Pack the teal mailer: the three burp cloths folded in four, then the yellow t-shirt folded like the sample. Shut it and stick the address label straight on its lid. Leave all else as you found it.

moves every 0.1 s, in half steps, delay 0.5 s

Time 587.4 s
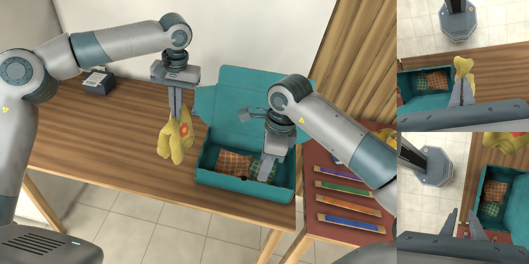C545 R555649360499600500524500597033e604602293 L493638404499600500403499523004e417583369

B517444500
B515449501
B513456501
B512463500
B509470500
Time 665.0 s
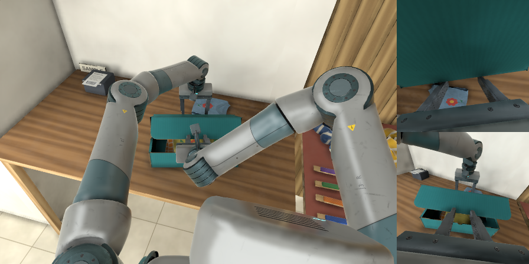C545 R502664406497550586600499504044e571578351 L500694470500599517400500497089e454614388

R502514500498500500500
R500512502
R500512502
R500514502
R500514500
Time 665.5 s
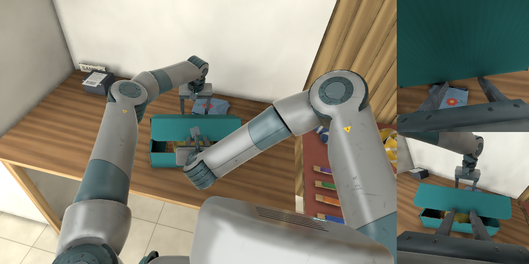C545 R502667406497550586600499504044e570581352 L500694470500599517400500497089e454614388

R500514500e499510504
R500512502
R500512502498500500500
R500514502
R502514501
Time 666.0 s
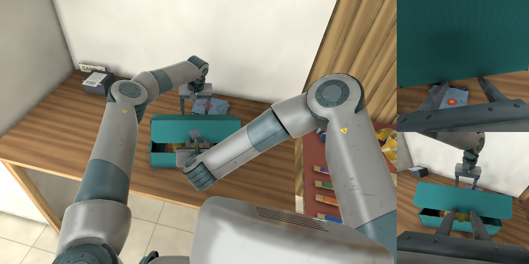C545 R502671407497551586600499503044e570584353 L500694470500599517400500497089e454614388

R503514503498500500500
R501512504
R501512504498500500500
R501514504498500500500
R501514504496500501500
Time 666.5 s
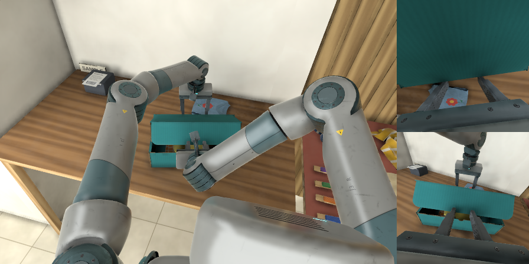C545 R502674408497552586600499503044e569585354 L500694470500599517400500497089e454614388

R501514504
R501512504
R501512504498500500500e503508503
R501512506e500506502
R501512506496500501500
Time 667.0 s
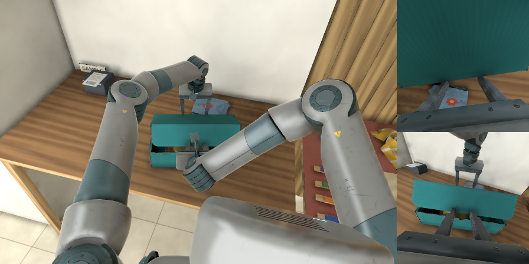C545 R502677409497553585600500503044e570588355 L500694470500599517400500497089e454614388

R501512506
R501512504496500501500
R500510502
R502506501
hold
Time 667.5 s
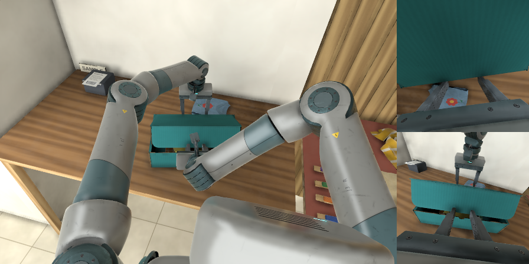C545 R502680410497555584600500503044e569589355 L500694470500599517400500497089e454614388

hold
hold
hold
R500500500496498499500
R500500500492498500500
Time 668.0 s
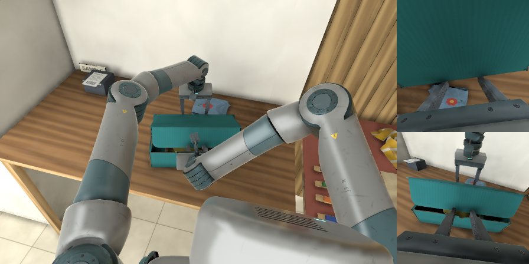C545 R502682411497556583600500503044e570590355 L500694470500599517400500497089e454614388

R500500502490498500500
R500500502488500501500
R502500501488500501500
R500500500487500499500
R502500501487500499500
R500500502487500499500
R500500502488500501500
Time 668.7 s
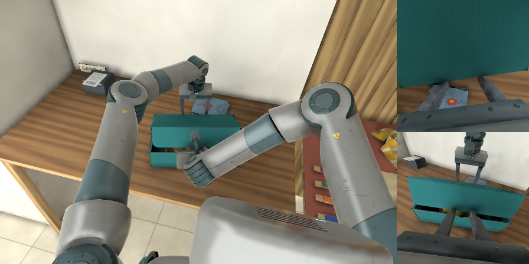C545 R502682411497560580600500504044e571589355 L500694470500599517400500497089e454614388

R500500500490498500500e506494499
R500500502490498500500
R502500501490500500500
R502500501488500501500
R502500501488500501500
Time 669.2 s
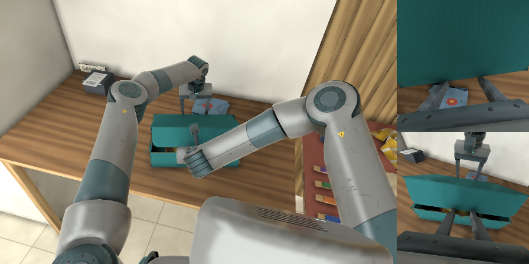C545 R502683411498567574600500503044e573588355 L500694470500599517400500497089e454614388

R501500504487500499500
R500500502487500499500
R500500502489498498500
R500498500490498500500
R502498500490500500500
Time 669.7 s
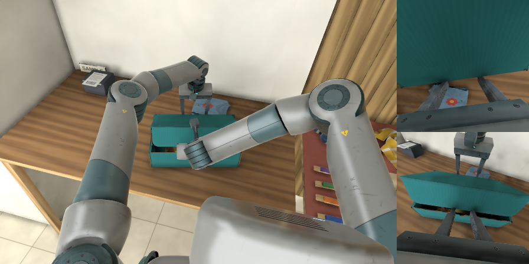C545 R502683411497573569600500504044e574587354 L500694470500599517400500497089e454614388

R502498500488500501500
R500500500488500501500
R500500500488500501500
R500500500489500498500e500502500
R502500500489500498500
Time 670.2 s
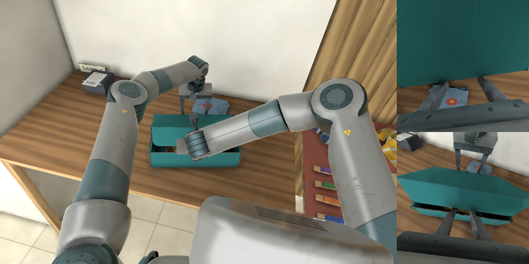C545 R502684412498578562600500504044e574586354 L500694470500599517400500497089e454614388

R502498500489498498500
R502498500488498501500
R501498498488498501500
R502500500488500501500
R500500500489500498500
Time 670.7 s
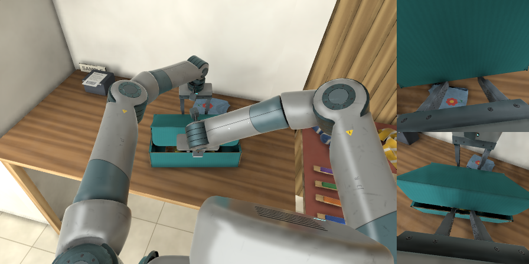C545 R502684412498584555600500503044e575586354 L500694470500599517400500497089e454614388

R500500500489500498500
R500500500488500501500
R501500498488500501500
R501500498488500501500
R501500498487498499500
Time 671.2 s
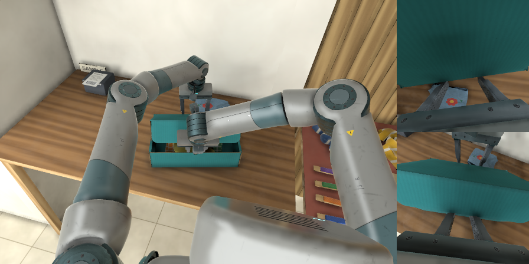C545 R502684412498588547600500504044e575588355 L500694470500599517400500497089e454614388

R502500500487498499500
R502500500490500500500
R502498500494500499500
hold
hold
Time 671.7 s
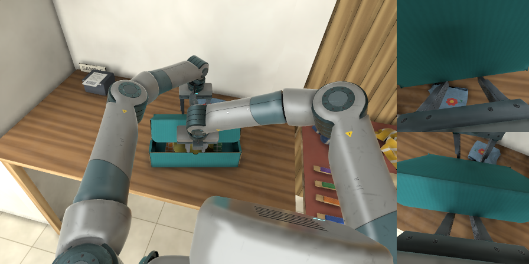C545 R502685412499592539600500503044e575590355 L500694470500599517400500497089e454614388

hold
R501500498
R501502498496500501500
R501504496494500499500
R501504496490500500500
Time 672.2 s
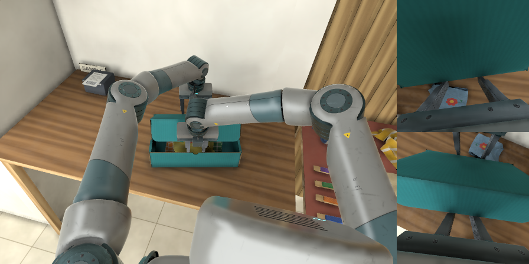C545 R502685412499594534600500504044e575591356 L500694470500599517400500497089e454614388

R501504496490500500500
R501504496490500500500
R501506496492500500500
R501506496492500500500
R501506496490500500500
R499504496490500500500
R500504498492498500500
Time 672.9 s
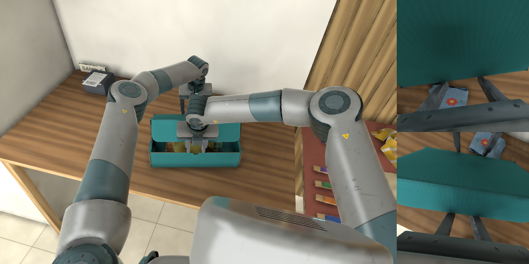C545 R502686412499596529600500504044e575593356 L500694470500599517400500497089e454614388

hold
hold
hold
hold
R501500498
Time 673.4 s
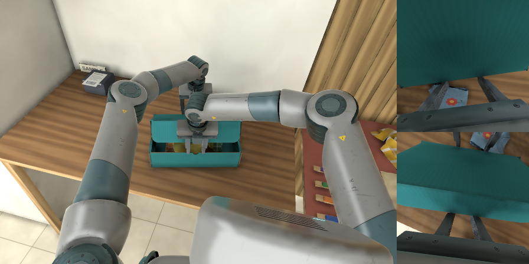C545 R502687411499597522600500503044e574596357 L500694470500599517400500497089e453614388

R501502498
R502504500
R502504500
R500504500
hold
R502504500
hold
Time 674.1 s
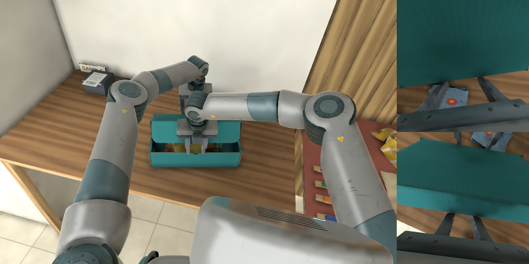C545 R502688411499598521600500504044e573597357 L500694470500599517400500497089e454614388

R502504500
hold
hold
R502502500
hold
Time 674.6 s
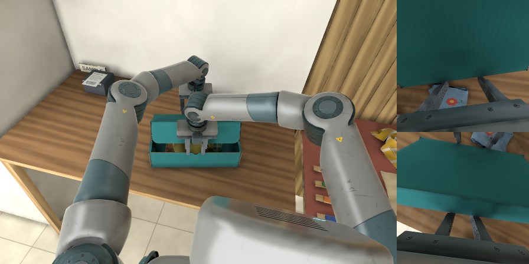C545 R502689412500598521600500504044e573598357 L500694470500599517400500497089e454614388

hold
R501502498
R500504500
hold
R500506500
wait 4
L485482497496500499497
L469466499490500500500
L454452499485500499500
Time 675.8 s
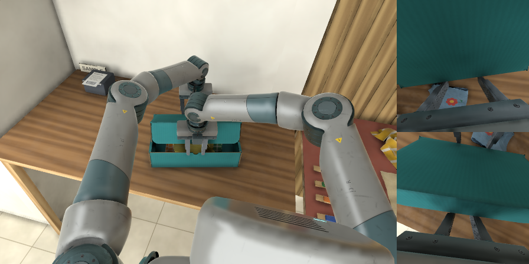C545 R502689412500598521600500504044e573598357 L500694470500598517400500497089e454614388

R501506498 L450452496485500499500
L449456492487500499500
R501504498498500500500 L443460487488500501500
R501506498 L440460482490500500497
L441462475490500500500
L447462468490500500497
L455462459490500500500e462476495
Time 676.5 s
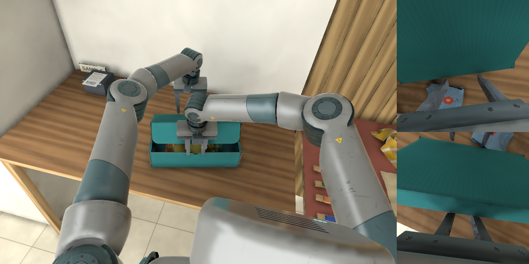C545 R502689412499598521600500504044e573598357 L493687470500600510400501497089e453612388

L470456452486500501497e476472494
L478448444482500500500
L482444434477500499497
L483442430475500500500
L483450428475500500497
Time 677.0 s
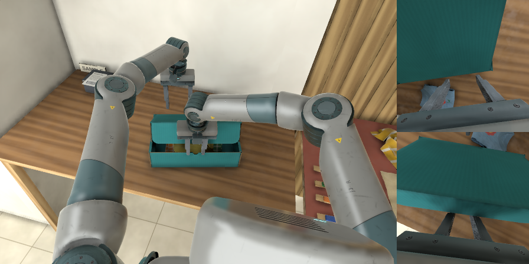C545 R502689412499598521600500504044e573598358 L481679466500600502400500497080e444608387

L485460431475500500500
L488476435477500499497
R501508498 L495488437479500499500
L498494441482500500497e487502497
R501506498 L503496444484500500500e492500500
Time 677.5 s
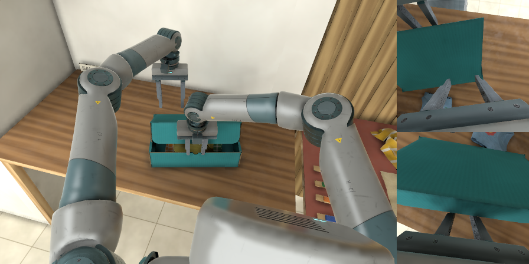C545 R502689412499598521600500504044e573598358 L476669454500599488400500497071e438602385

L505498452484500500497
L505498460484500500500
L503500470487500499497
L503504479
L503510485498500500497
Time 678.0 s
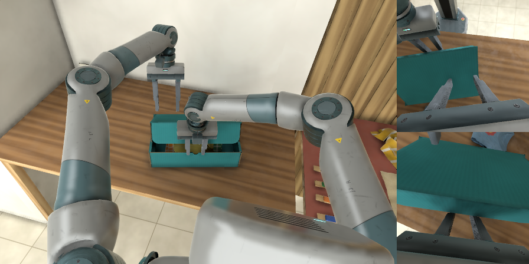C545 R502689412499598521600500504044e573598358 L474665441501597474400500497065e433601383

L501514487
L502514489500500500497
L502514489
L502512491500500500497
L502514489
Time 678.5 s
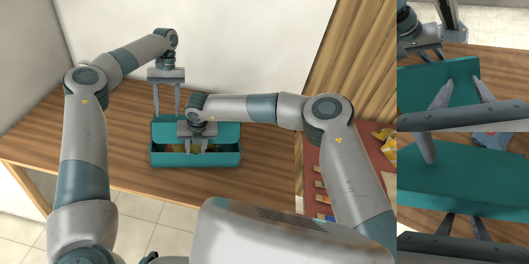C545 R502689412499598521600500504044e573598358 L475665434501594466400500497056e431602383

L503516489502500500497
L503516489
L502514491502500500497
L502512491
L502512493502500500497
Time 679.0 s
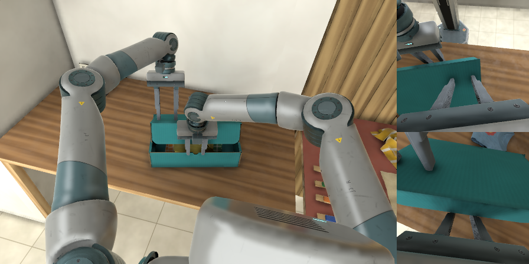C545 R502689412499598521600500504044e573598358 L475668433501594466400500497050e430603383

L502510493
R500508500500500500500 L502508493502500500497
hold
R500506500 L503504495500500500497
hold
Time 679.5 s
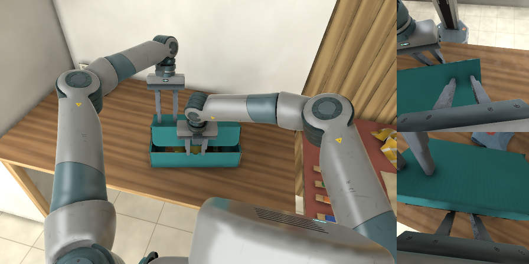C545 R502689412499598521600500504044e573598358 L475670431501594467400500497042e427603382

L503502497500500500497
hold
L501502498500500500497
L501502498500500500496
L501504496
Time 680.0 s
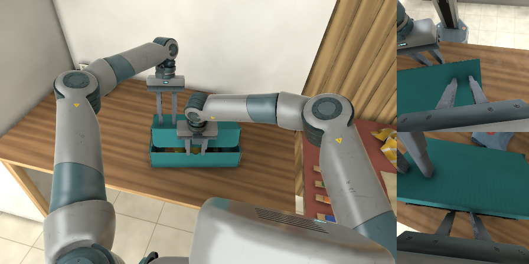C545 R502689412499598521600500504044e573598358 L475671431501594467400500497037e427604382

L501508494502500500500
L502512493504500501500
L502514491
L502514491
L502514493502500500500
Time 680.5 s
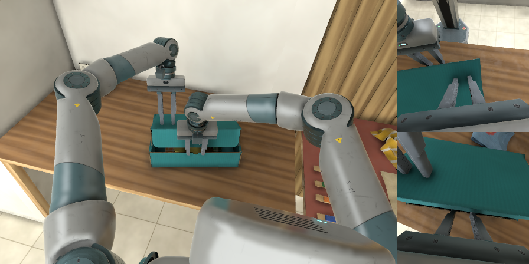C545 R502689412499598521600500504044e573598358 L475671431501594467400500497030e427604382

L501514494504500499500
L501512494
L501512494504500501500e496502499
L501514494e498502499
L501512494504500501500e498500500
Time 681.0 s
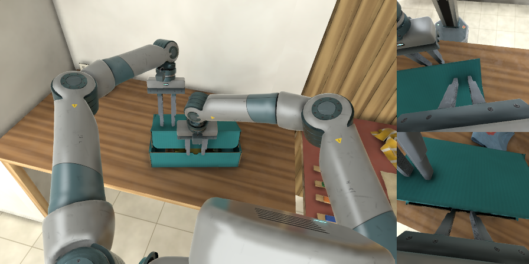C545 R502689412499598521600500504044e573598358 L475673430501595469400500497030e425604382

L501510496
L501510496504500499500
L501510496
R502506500 L501510496504500499500
L502510493
